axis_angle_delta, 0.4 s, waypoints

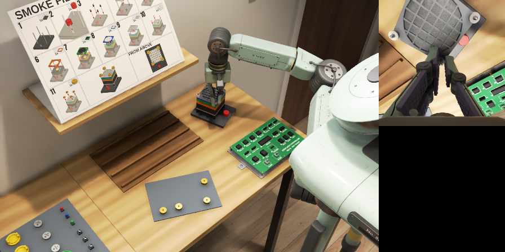R 718 -75 113, -2 0 -100, -58 -81 1, 7. Base. Camera -129 732 1164, 54 -44 -71, -62 -78 1

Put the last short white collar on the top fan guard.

position: 0.0 0.0 -0.1; rotation: 0.42 -0.91 0.02 0.2; gripper: 2.3
